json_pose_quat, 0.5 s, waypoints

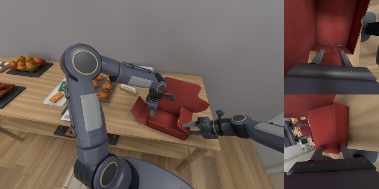R 384 -88 952, 1 71 -70, -2 -70 -71, 58. L 434 115 945, 1 0 -100, -100 0 -1, 54. Base. Camera 45 29 1528, 61 25 -75, 38 -93 0
{"right": {"position": [0.384, -0.088, 0.952], "rotation": [0.384, -0.923, 0.009, -0.002], "gripper": 0.058}, "left": {"position": [0.434, 0.115, 0.945], "rotation": [0.001, -0.706, 0.708, -0.004], "gripper": 0.054}, "base": [0.000, 0.000, 0.000]}

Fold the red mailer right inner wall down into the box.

{"right": {"position": [0.384, -0.086, 0.944], "rotation": [0.354, -0.935, 0.009, -0.002]}, "left": {"position": [0.434, 0.115, 0.941], "rotation": [-0.001, -0.707, 0.708, -0.003]}}
